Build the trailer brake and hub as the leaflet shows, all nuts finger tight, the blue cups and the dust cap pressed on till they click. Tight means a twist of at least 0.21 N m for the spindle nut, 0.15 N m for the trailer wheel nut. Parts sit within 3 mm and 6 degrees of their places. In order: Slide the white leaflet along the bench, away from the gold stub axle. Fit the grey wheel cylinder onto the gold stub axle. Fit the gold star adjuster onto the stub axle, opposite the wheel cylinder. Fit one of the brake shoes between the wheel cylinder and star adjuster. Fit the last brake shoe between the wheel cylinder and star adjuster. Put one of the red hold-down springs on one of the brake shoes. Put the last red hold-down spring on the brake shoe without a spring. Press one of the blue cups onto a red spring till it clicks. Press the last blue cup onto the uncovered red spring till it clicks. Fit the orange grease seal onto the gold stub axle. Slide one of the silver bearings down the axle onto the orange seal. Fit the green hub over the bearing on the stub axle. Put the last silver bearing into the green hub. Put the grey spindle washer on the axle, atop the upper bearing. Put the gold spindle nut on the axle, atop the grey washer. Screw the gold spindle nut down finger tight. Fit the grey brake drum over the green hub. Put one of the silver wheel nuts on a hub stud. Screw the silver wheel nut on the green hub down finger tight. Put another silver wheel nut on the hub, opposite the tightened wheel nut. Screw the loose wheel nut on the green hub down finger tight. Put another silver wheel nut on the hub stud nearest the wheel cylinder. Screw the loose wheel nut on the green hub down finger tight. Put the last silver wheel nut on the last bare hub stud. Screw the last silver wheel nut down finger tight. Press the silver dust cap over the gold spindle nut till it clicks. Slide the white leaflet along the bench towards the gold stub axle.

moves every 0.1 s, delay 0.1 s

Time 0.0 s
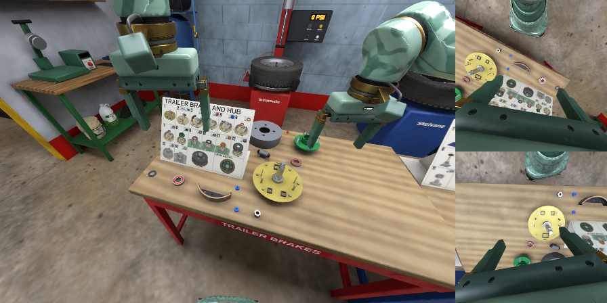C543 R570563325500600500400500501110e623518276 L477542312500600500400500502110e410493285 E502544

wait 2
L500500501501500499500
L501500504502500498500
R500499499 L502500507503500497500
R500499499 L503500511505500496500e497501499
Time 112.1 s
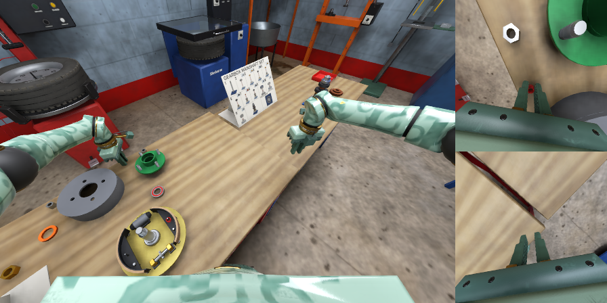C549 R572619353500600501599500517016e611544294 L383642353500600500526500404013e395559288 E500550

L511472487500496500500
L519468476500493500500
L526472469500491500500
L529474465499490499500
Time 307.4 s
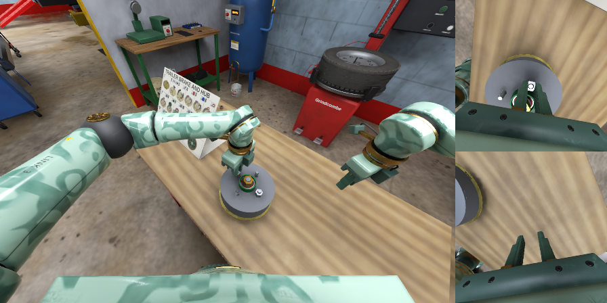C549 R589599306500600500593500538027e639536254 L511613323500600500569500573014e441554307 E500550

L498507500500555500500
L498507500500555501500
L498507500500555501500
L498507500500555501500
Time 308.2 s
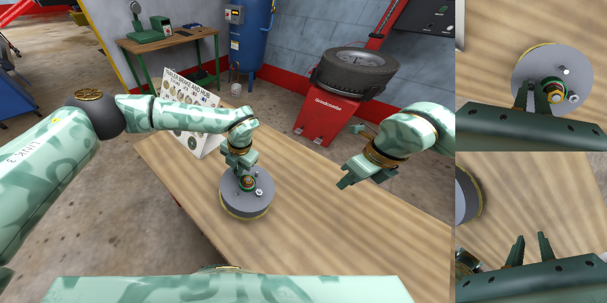C549 R589599306500600500593500538027e639536254 L511613323501600500571500430014e442542309 E500550

L498507501500551501500
L498507501500533501500
L498507501500513501500
hold
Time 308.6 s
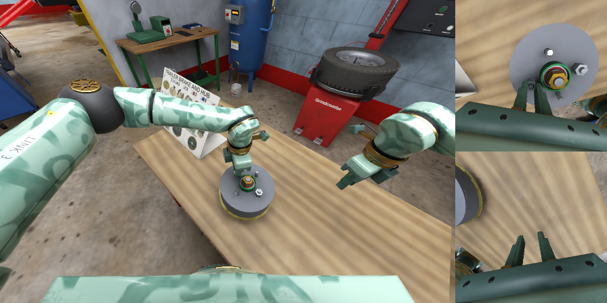C549 R589599306500600500593500538027e639536254 L511613323501600500522500403014e443538309 E500550

hold
L499507500500524501500e501503500
L499507500500549501500
L499507500500559500500
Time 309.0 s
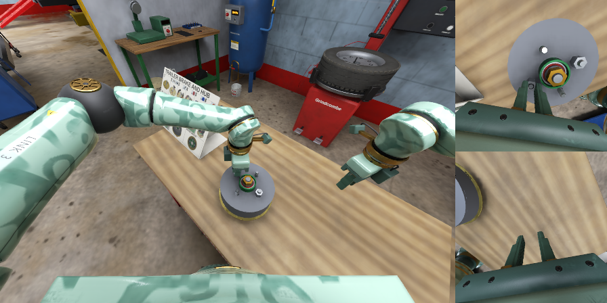C549 R589599306500600500593500538027e639536254 L511613323500600500508500400014e443538309 E500550

L499507500500560500500
L499507500500560500500
L499507500500560501500
L499507500500561501500
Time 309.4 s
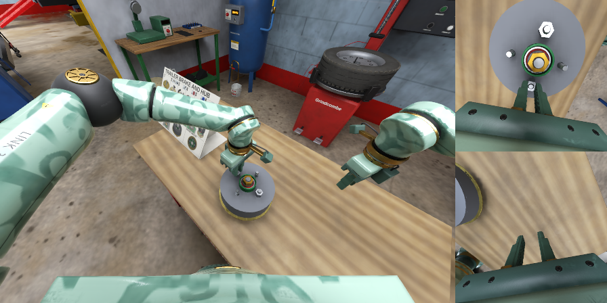C549 R589599305500600500593500538027e639536254 L511613323500600500422500437014e444533309 E500550

L499507499500561500500
L499507499500560500500
L499507499500560501500
L499507499500560501500
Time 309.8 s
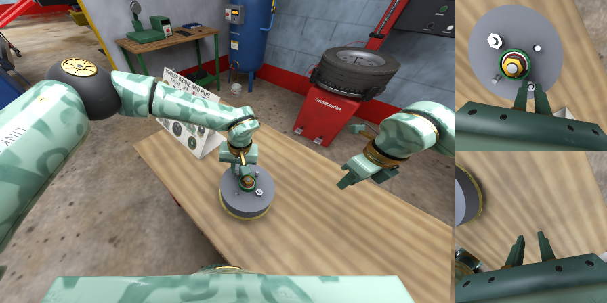C549 R589599305500600500593500538027e639536254 L511613323501600500402501519014e446530309 E500550

L499507499499556501500
L499507499500536501500
L499507499500515501500
hold
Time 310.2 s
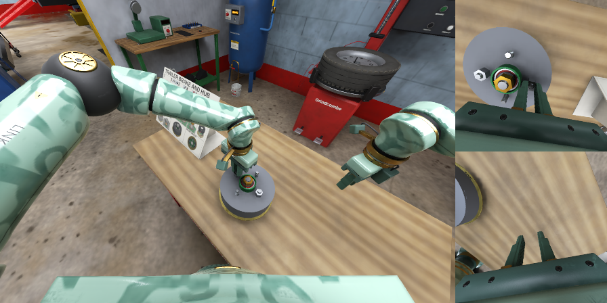C549 R589599305500600500593500538027e639536254 L511613323501600500433500574014e447527308 E500550

hold
L499501499
L499496499500496501500
L499495500500475500500
L500496500500454500500
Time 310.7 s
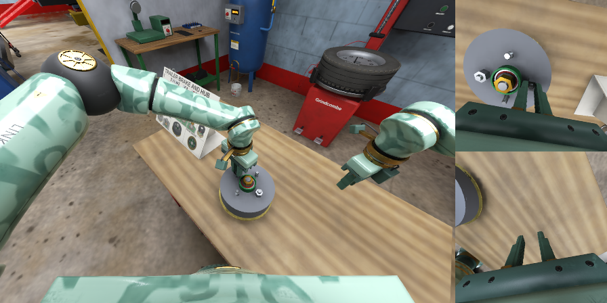C549 R589599305500600500593500538027e639536254 L511612322500600500432500574014e447527308 E500550

L500499499500443500500e496509501
L500500500501441500500
L499500500501440500500
L500500500500441499500
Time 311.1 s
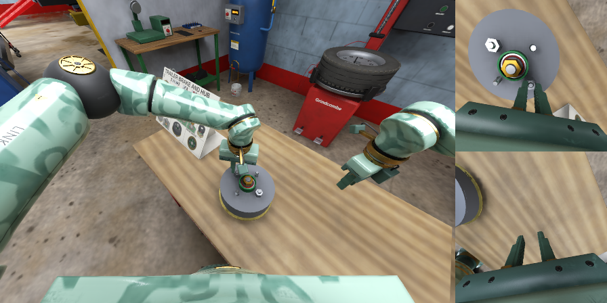C549 R589599305500600500593500538027e639536254 L511611323500600500400500507014e446529308 E500550

L500500500500441499500
L500500500500440500500
L500500500500440500500
L500500500501441500500
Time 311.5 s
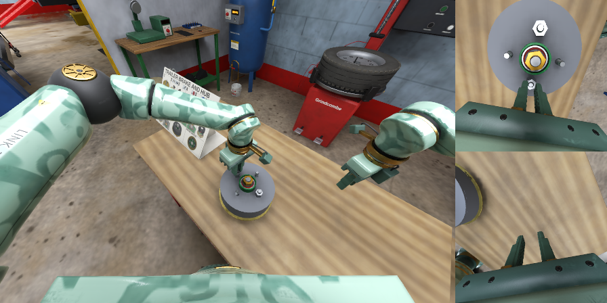C549 R589599305500600500593500538027e639536254 L511612323500600500423500436014e444532308 E500550

L500500499501441500500
L500500499501441500500
L500500500500441499500
L499500500500440499500
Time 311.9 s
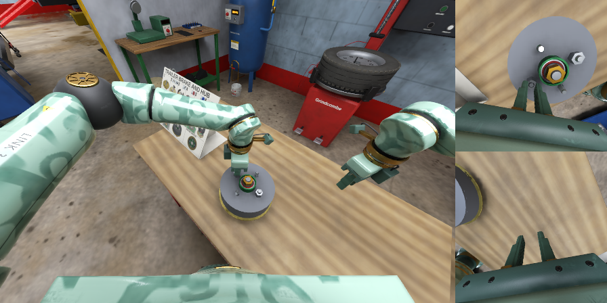C549 R589599305500600500593500538027e639536254 L511611323500600500510500401014e443536309 E500550

L499499500500440500500
L500500499500441500500e497514499
L500500499501441500500
L499500500501441500500
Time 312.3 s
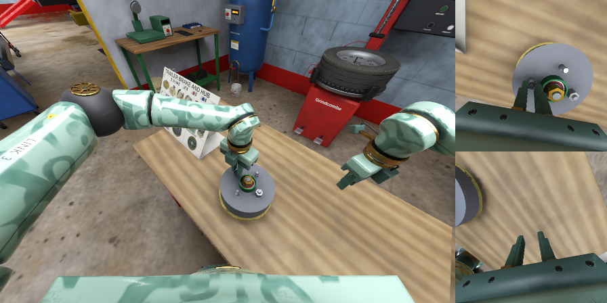C549 R589599305500600500593500538027e639536254 L511612323500600499583499444014e442541308 E500550

L499500500500441500500
L500500499500441500500
L500500499500440500500
L500500499500440500500
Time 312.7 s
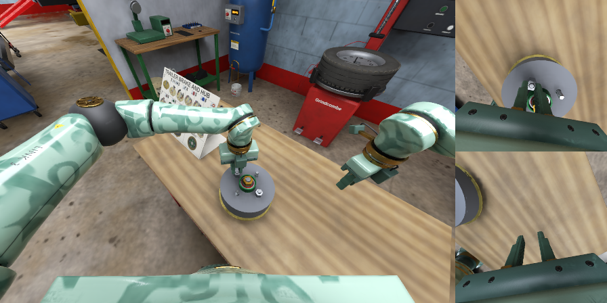C549 R589600305500600500593500538027e639536254 L511612323500600500599500517014e441546308 E500550

L500500500500441500500
L500500500500441500500
L500500499500441500500
L500500499500441500500e501519496
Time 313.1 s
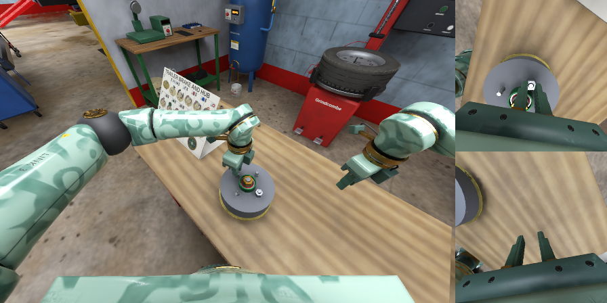C549 R589600305500600500593500538027e639536254 L511612323500600500540500591014e440552307 E500550

L500500499501441501500
L500501499500445501500
L500506499500465500500
L499511499500491500500
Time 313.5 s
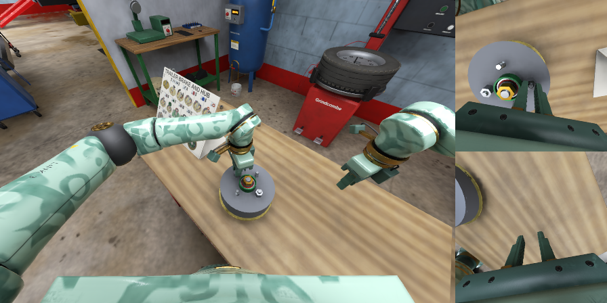C549 R589599305500600500593500538027e639536254 L511611323500600500467500594014e441559305 E500550

L499508500500522500500
L499508500500546500500
L499508500500558501500
L499508500500561501500
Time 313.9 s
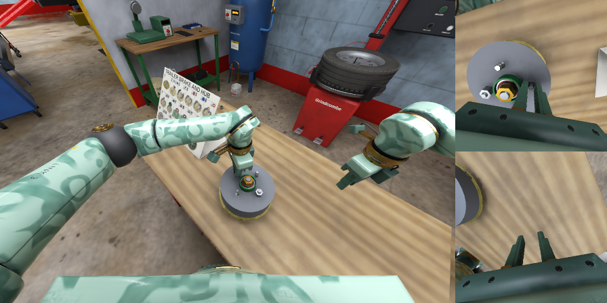C549 R589599306500600500593500538027e639536255 L511613323500600500468500595014e440559306 E500550

L499508500500561501500
L499508500500561501500
L499508499500561501500
L499508499500561501500
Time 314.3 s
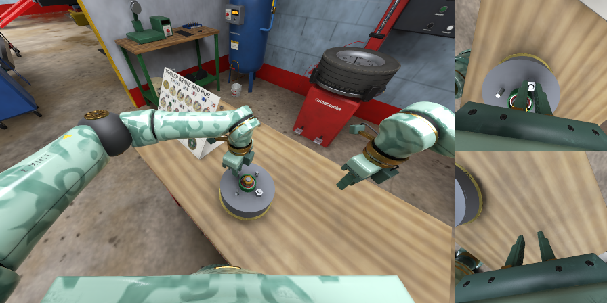C549 R589599306500600500593500538027e639536254 L511613323500600500560500580014e440551307 E500550

L499508499500561501500
L499508499500561501500
L499508499499561501500e503493501
L499508499499561501500
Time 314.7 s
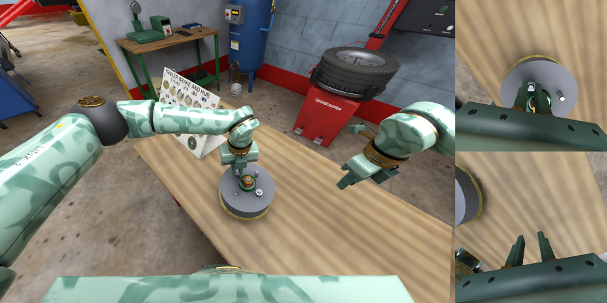C549 R589599306500600500593500538027e639536254 L511613323500600500600500505014e441545308 E500550

L499508499500561501500
L499508499500561501500
L499507499500561501500
L498507499499561501500
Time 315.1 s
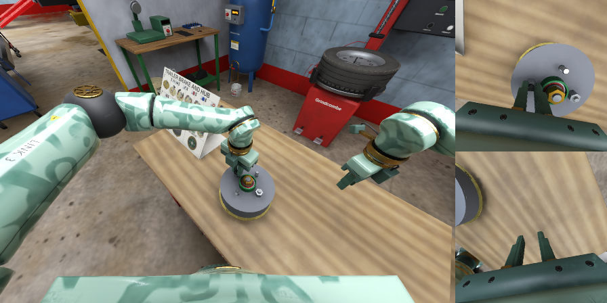C549 R589599305500600500593500538027e639536254 L511613323500600500568500427014e443540309 E500550

L498507499499561501500
L498507499500561501500
L498507500500561501500
L498507500500561501500
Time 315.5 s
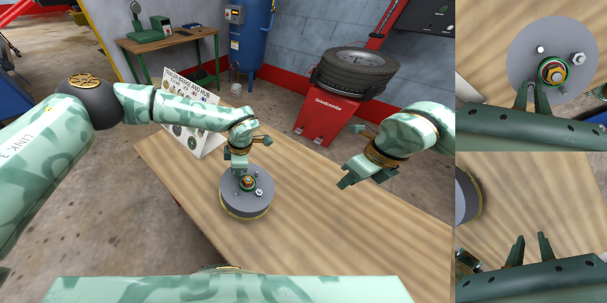C549 R589599305500600500593500538027e639536254 L511613323500600500498500400014e444535309 E500550

L498507500500561501500
L498507500500561500500
L498507500500560501500
L499507500500560501500
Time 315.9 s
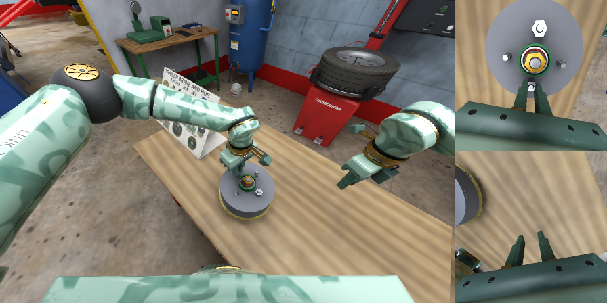C549 R589599305500600500593500538027e639536254 L511613323500600500416500446014e445531309 E500550

L499507500500561501500e504501500
L499507500500561500500
L499507500500561500500
L499507500500557501500
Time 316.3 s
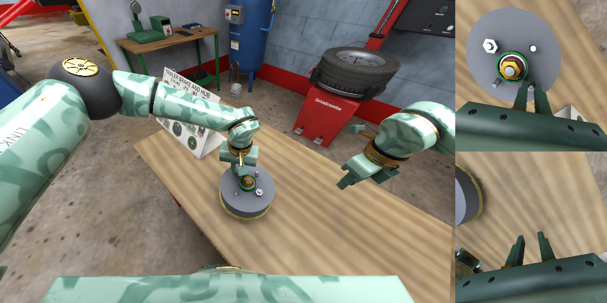C549 R589599305500600500593500538027e639536254 L511613323501600500404500530014e446529309 E500550

L499507500500537501500
hold
hold
hold
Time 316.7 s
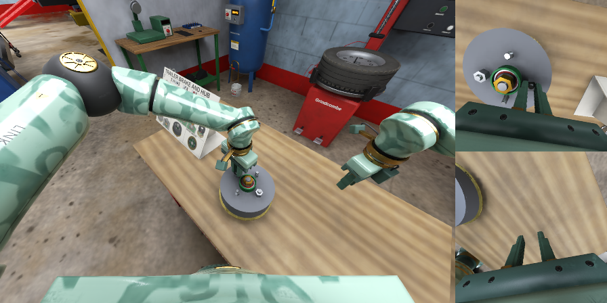C549 R589599305500600500593500538027e639536254 L511613323501600500433500574014e447528308 E500550

L499500500
L499494500500497501500
L500493500500477500500
L500496499500455500500
L500499499500443500500
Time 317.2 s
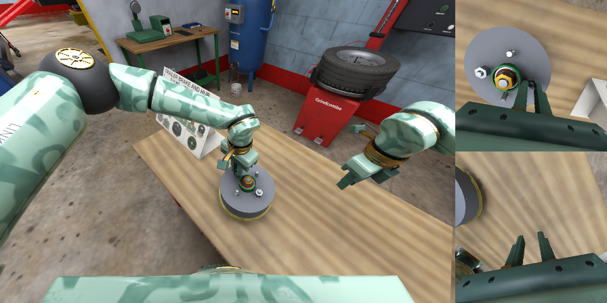C549 R589599305500600500593500538027e639536254 L511611322500600500424500565014e446526308 E500550

L500500500500441500500
L500500500500440500500
L500500500501440500500
L500500500501441500500
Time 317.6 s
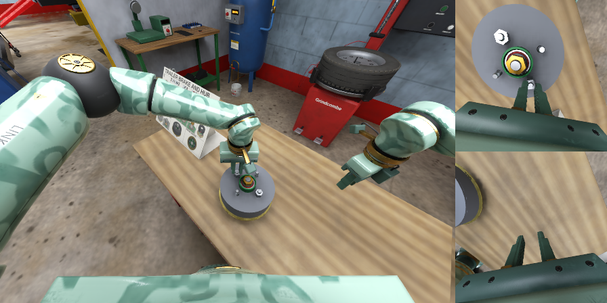C549 R589599305500600500593500538027e639536254 L511611322500600499400500496014e446529308 E500550

L500500500500441499500
L500500500500441499500
L499500500501440500500
L499500500501440500500
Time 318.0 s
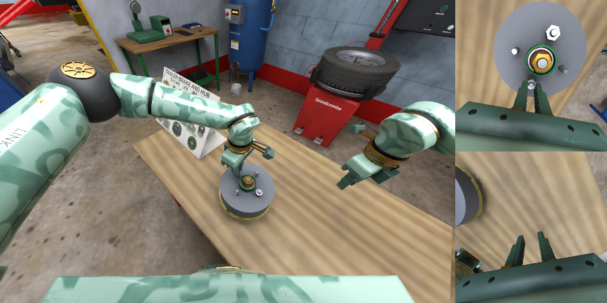C549 R589599305500600500593500538027e639536254 L511611323500600499439500421014e445531308 E500550

L500500500500441500500e495511500
L500500499500441500500
L500500500501441500500
L500500499501441500500
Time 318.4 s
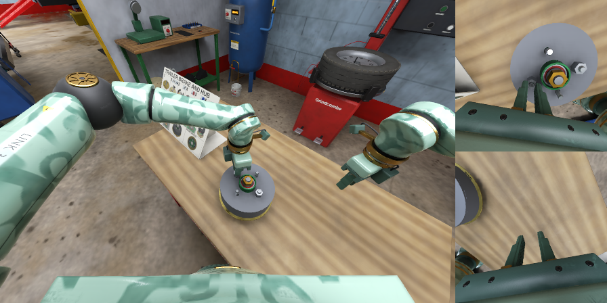C549 R589599305500600500593500538027e639536254 L511612323500600499532500405014e443536309 E500550

L500500500500441500500
L499500500500440500500
L499500500501440500500
L500500499501441500500
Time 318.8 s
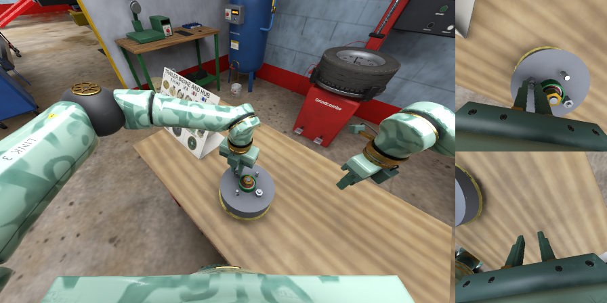C549 R589599305500600500593500538027e639536254 L511612323500600499593500464014e442540308 E500550

L500500499500441500500
L500500499500441500500e497517498
L500500499501441500500
L500500499501441500500
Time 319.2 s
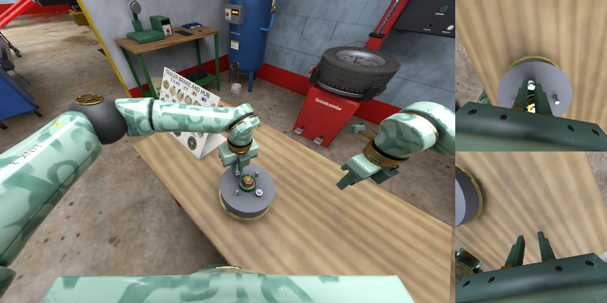C549 R589599305500600500593500538027e639536254 L511612323500600499588500548014e441546308 E500550

L500499500500440500500
L500500499500440500500
L499500499500441500500
L499500499501441500500
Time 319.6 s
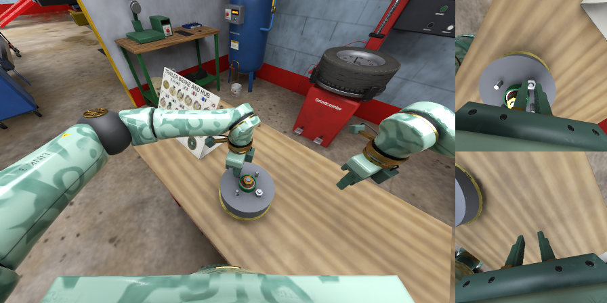C549 R589599305500600500593500538027e639536254 L511611323500600499530501595014e440552307 E500550

L500501499501445500500
L500507499500465500500
L500512500500491500500
L500509500500522500500
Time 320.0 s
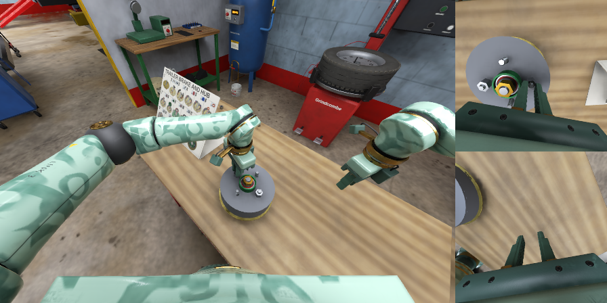C549 R589599305500600500593500538027e639536254 L511613323500600500449500586014e440558305 E500550

L500508500500547500500
L500508500500558501500
L500508500500561501500
L500508499500561501500
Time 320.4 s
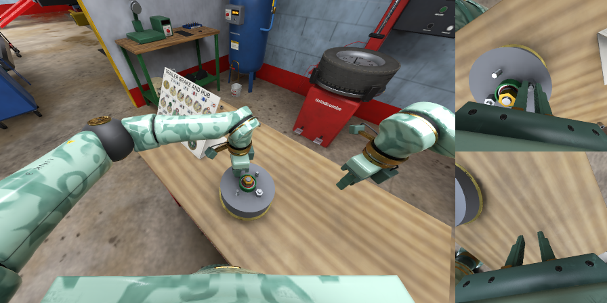C549 R589599306500600500593500538027e640536254 L511613323500600500499500600014e440555307 E500550

L500508499500561501500
L499508499500561501500
L499508499500561501500
L499507499500561501500
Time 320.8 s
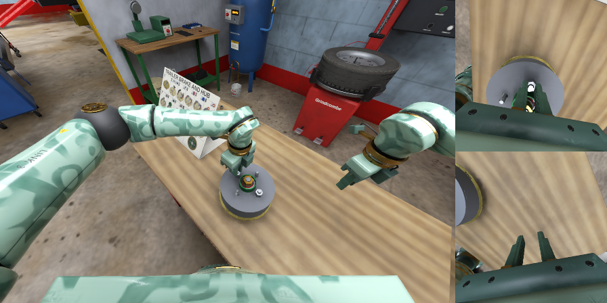C549 R589599306500600500593500538027e639536254 L511613323500600500576500565014e441548308 E500550

L499507499499561501500
L499507499499561501500
L499507499500561500500e503495501
L499507499500561500500
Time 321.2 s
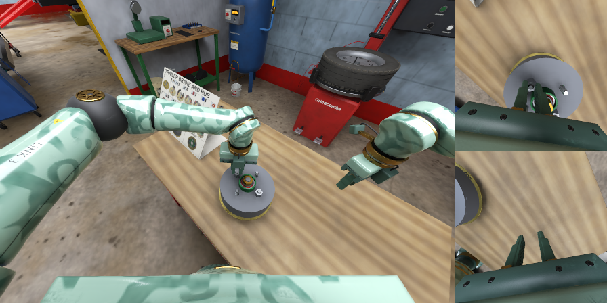C549 R589599306500600500593500538027e639536254 L511613323500600500600500494014e442542309 E500550

L498507499500561501500
L498507499500561501500
L498507499499560501500
L498507499499560501500
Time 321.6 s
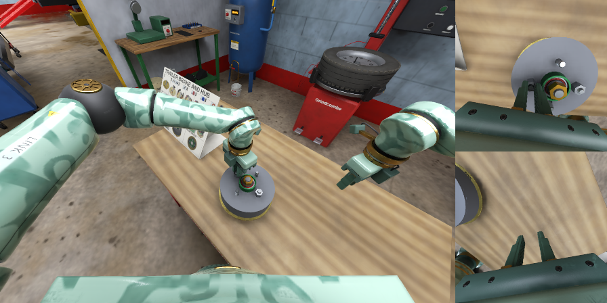C549 R589599305500600500593500538027e639536254 L511613323500600500550500413014e443537309 E500550

L498507499500561501500
L498507500500561500500
L498507500500561501500
L498507500500561501500
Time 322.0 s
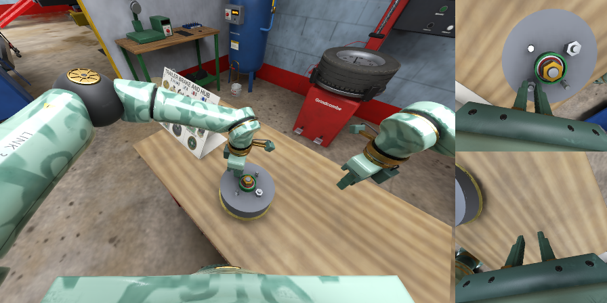C549 R589599305500600500593500538027e639536254 L511613323501600500466500406014e445533309 E500550

L498507500500561501500
L498507500500561501500
L498507500499560501500
L499507500499560501500
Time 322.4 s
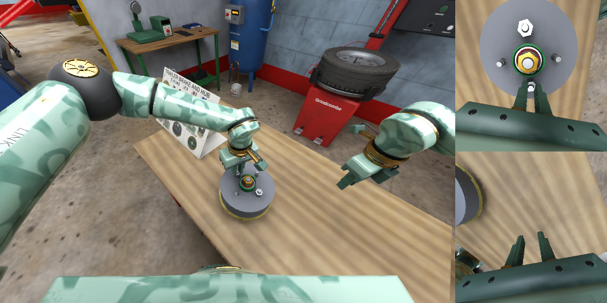C549 R589599305500600500593500538027e639536254 L511613323501600500406501466014e446530309 E500550

L499507500500561501500
L499507500500561501500
L499507500500557501500
L499507500500537501500
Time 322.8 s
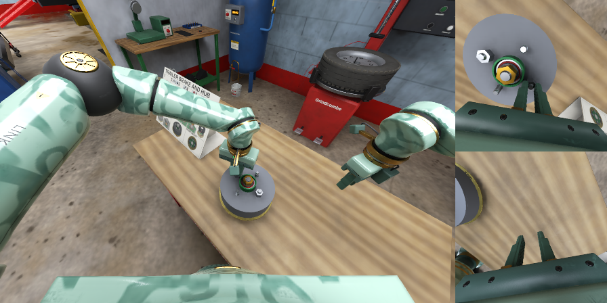C549 R589599305500600500593500538027e640536254 L511613323500600500408500540014e447527308 E500550

hold
hold
hold
L500499500
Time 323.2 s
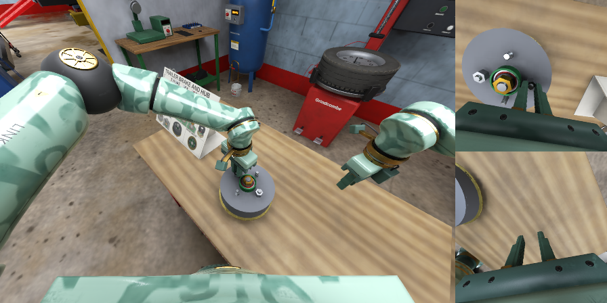C549 R589599305500600500593500538027e639536254 L511613323500600500433500574014e448526308 E500550

L500493500500497500500
L500492500500477500500
L499495499500455500500e497505501
L500499499500444500500e497507501
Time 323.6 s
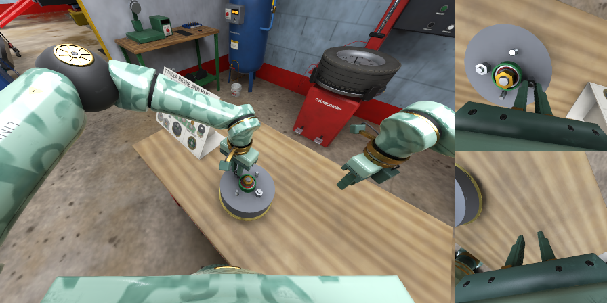C549 R589599305500600500593500538027e639536254 L511611322500600500418500557014e447525308 E500550

L500500500500442500500
L500500500500442500500
L500500500501441500500
L500500500501441500500
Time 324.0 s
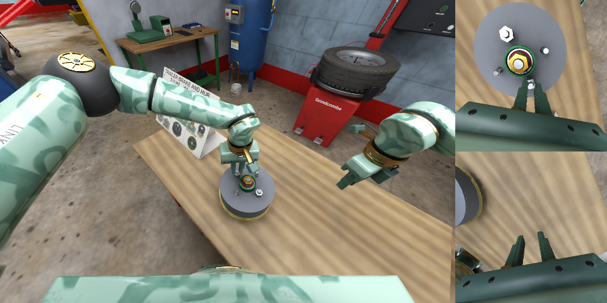C549 R589599305500600500593500538027e639536254 L511611323500600499403500476014e446528308 E500550

L500500500500441499500
L500500500500442499500
L499500500501442500500
L500500500501441500500
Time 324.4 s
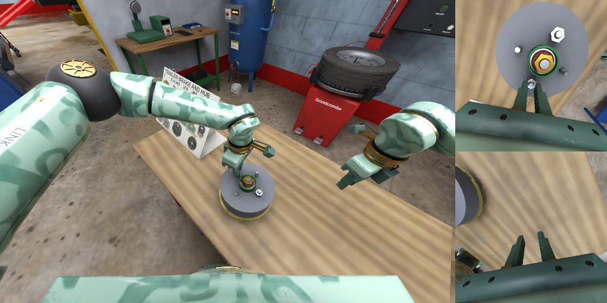C549 R589599305500600500593500538027e639536254 L511612323500600500445500416014e445530308 E500550

L500500500500441500500
L500500500500442499500
L499500500500442500500
L499500499500442500500
